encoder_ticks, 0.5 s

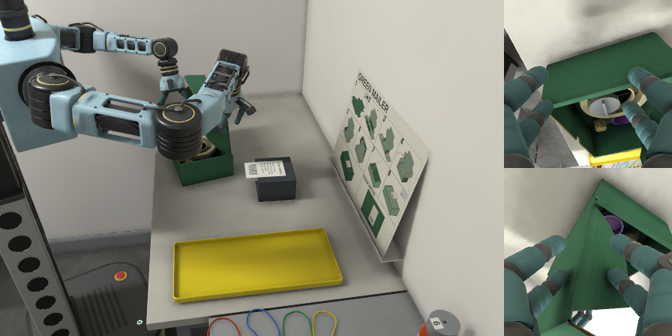R joints 79 49 -79 98 94 -77 -155, 508 -144 971, 6 34 -94, -92 -34 -18, 39, tips 18 -28 131, 19 27 131, -19 28 132, -19 -28 131. L joints 57 49 -68 102 83 -77 -160, 462 143 877, -3 -33 -94, 90 -42 12, 70, tips 18 43 131, 19 -43 131, -19 -43 131, -19 43 131. Torso joints 704. Base. Camera 31 -1159 1615, 39 71 -59, 87 -49 -1
2950,2605,1154,3160,3121,1169,286,39,18,-28,131,19,27,131,-19,28,132,-19,-28,131,2698,2606,1277,3206,2990,1169,232,70,18,43,131,19,-43,131,-19,-43,131,-19,43,131,704,0,0,2048

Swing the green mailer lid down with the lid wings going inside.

2949,2605,1154,3161,3120,1170,287,39,18,-28,131,19,28,131,-19,26,131,-19,-27,131,2690,2607,1274,3202,2986,1178,227,70,18,43,131,19,-43,131,-19,-44,131,-19,43,131,704,0,0,2048
